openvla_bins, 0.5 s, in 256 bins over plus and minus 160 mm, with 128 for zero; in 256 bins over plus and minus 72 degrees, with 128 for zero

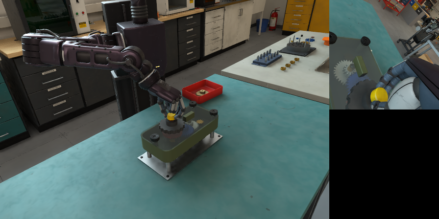R 20 15 707, 7 86 50, 98 5 -21, 17, tips 14 24 104, 20 54 105, 5 54 105, -8 36 47, -19 35 43. Camera 518, -6 -86 -51

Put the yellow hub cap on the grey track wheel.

128 132 131 128 128 128 7 128 129 128 128 127 128 128 127 127 128 128 128 128 128 127
